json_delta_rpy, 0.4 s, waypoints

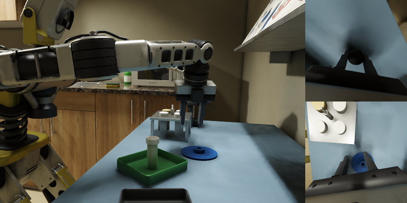R 539 -21 907, -5 26 -97, 98 19 0, 44. L 566 244 842, 0 0 -100, 85 53 0, 42. Base. Camera 517 -711 1062, -14 98 -15, 99 14 2

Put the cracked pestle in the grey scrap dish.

{"right": {"position": {"x": -77.1, "y": 127.4, "z": 56.5}, "rotation": {"roll": -0.3, "pitch": 0.2, "yaw": 14.6}}, "left": {"position": {"x": -0.3, "y": 0.0, "z": 0.0}, "grip": 0.27}, "base": {"forward": -0.2, "left": 0.0, "turn_left": 0.0}}
